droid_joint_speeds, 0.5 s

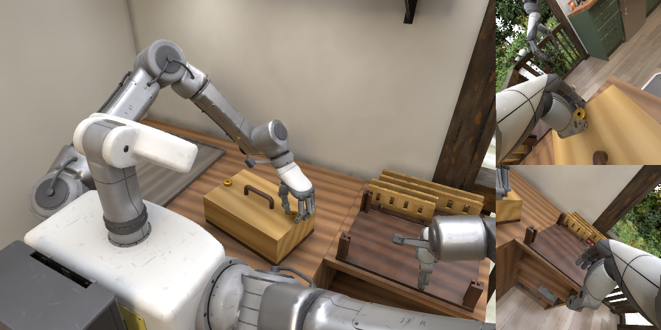R joints 42 122 -56 122 -82 32 -162, 446 -442 176, 0 0 -100, 100 9 0, 70, tips 12 8 134, 25 94 136, 6 94 135, -11 94 131. L joints 118 30 -131 98 14 29 78, 527 -96 126, 0 0 -100, 27 96 0, 24, tips 15 -30 134, 25 -69 135, 5 -70 136, -11 -63 131. Torso joints 643. Base. Camera -244 -403 866, 71 42 -57, 50 -87 -2

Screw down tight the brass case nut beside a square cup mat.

[0.00, 0.00, 0.00, -0.01, 0.00, 0.00, 0.00, 0.33, 0.000, 0.000, 0.000, 0.000, 0.000, 0.000, 0.000, 0.000, 0.000, 0.000, 0.000, 0.000, 0.08, 0.06, 0.18, 0.69, 0.58, -1.71, 1.01, 0.71, -0.001, 0.008, 0.001, 0.000, -0.008, 0.000, 0.000, -0.011, 0.001, 0.000, -0.015, 0.000, 0.000, 0.000, 0.000, 0.000]
